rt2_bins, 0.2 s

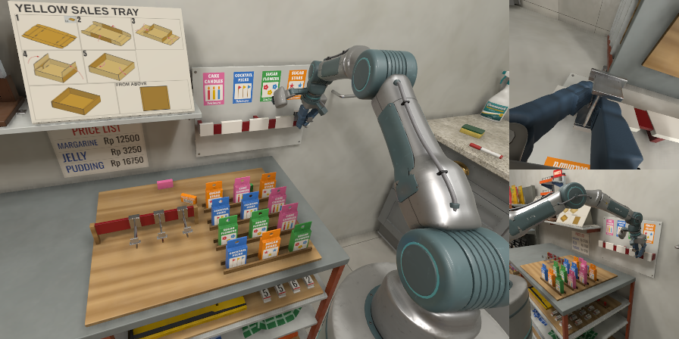R 780 -297 1006, 32 -7 -95, 16 99 -2, 3. Base. Camera -40 434 1507, 69 -44 -57, -49 -87 7

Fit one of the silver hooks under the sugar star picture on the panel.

0 128 128 121 128 128 128 255 128 128 128
